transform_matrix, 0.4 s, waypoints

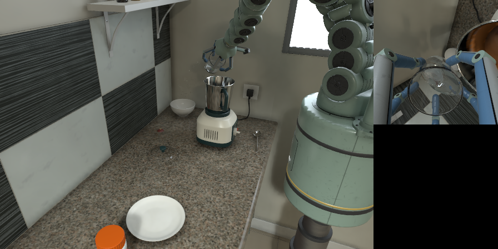R 542 -344 377, 48 -61 -63, 63 74 -24, 68, tips 0 -41 191, 38 -12 191, 23 32 191, -24 32 191, -38 -12 191. Camera 171 865 738, 34 -81 -48, -92 -39 0
matrix: -0.612 0.628 0.480 0.542 0.283 0.741 -0.609 -0.344 -0.738 -0.237 -0.631 0.377; gripper: 0.068; thumb: 0.000 -0.041 0.191; index: 0.038 -0.012 0.191; middle: 0.023 0.032 0.191; ring: -0.024 0.032 0.191; little: -0.038 -0.012 0.191

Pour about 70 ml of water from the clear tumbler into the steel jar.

matrix: -0.541 0.649 0.535 0.542 0.194 0.715 -0.672 -0.342 -0.818 -0.260 -0.512 0.374; gripper: 0.053; thumb: 0.000 -0.016 0.184; index: 0.006 -0.002 0.182; middle: 0.004 0.006 0.181; ring: -0.005 0.007 0.181; little: -0.006 -0.002 0.181
